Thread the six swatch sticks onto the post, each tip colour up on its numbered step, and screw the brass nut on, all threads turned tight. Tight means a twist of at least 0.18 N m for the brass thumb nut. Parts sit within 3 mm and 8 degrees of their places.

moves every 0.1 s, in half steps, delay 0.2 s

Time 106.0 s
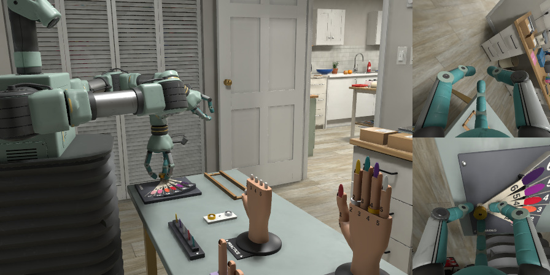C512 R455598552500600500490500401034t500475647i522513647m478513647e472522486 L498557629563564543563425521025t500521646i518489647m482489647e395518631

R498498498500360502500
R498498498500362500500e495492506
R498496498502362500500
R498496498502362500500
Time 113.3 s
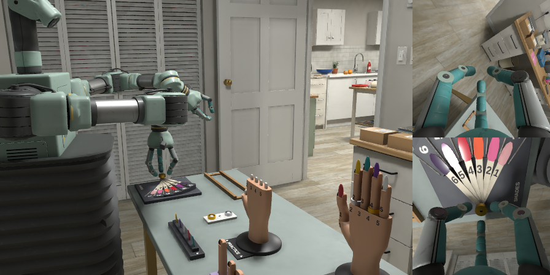C512 R455595552500600500404500528039t500473646i524514646m476514646e472530484 L498557629563564543563425521025t500521646i518489647m482489647e395518631

R500496498500432500500
R498496498500404500500
R498498496500388500500
R498498498502382500500
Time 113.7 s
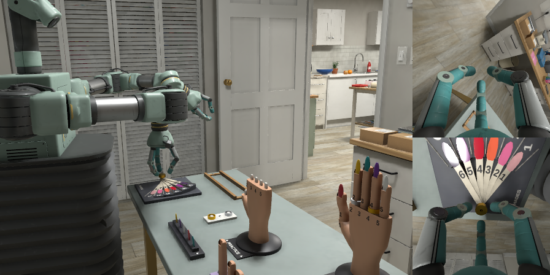C512 R455595552500600500400500499039t500473646i524514646m476514646e472528485 L498557629563564543563425521025t500521646i518489647m482489647e395518631

R498498498502380500500e497486506
R498496498500380500500
R498496496500380500500
R498496498500380500500
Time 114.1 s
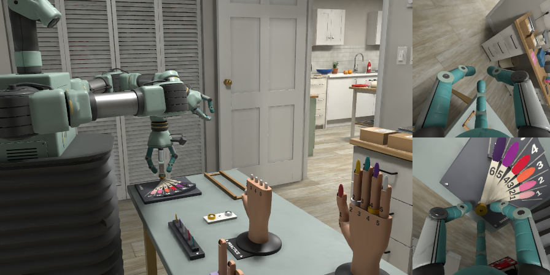C512 R455595552500600500427500431039t500473646i524514646m476514646e472523485 L498557629563564543563425521025t500521646i518489647m482489647e395518631

R500498498500388500500
R498498498500404500500
R500500496500434500500
R498506498502466500500
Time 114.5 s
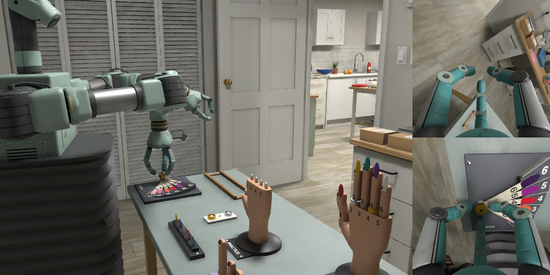C512 R455595552500600499493499400039t500473646i524514646m476514646e471519486 L498557629563564543563425521025t500521646i518489647m482489647e395518631

R498512498
R498514498500498500500
R498510498
R498506498
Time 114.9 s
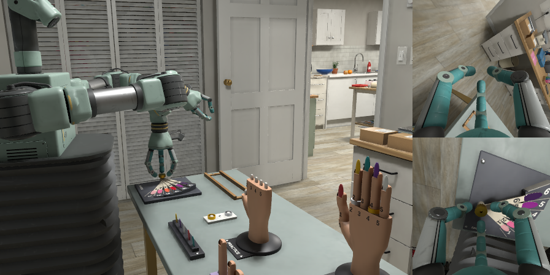C512 R455597552500600500515500401039t500473646i524514646m476514646e471519486 L498557629563564543563425521025t500521646i518489647m482489647e395518631

hold
R498500498
Rt500504500i496498500m504498500
hold
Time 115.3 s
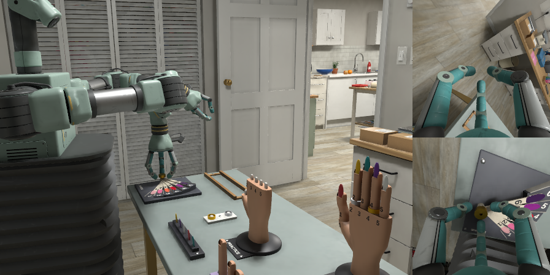C512 R455598552500600500515500401039t500473646i524514646m476514646e471520486 L498557630563564543563425521025t500521646i518489647m482489647e395518631

Rt500504500i496498500m504498500
Rt500504500i496498500m504498500
Rt500504500i496498500m504498500
Rt500504500i496498500m504498500
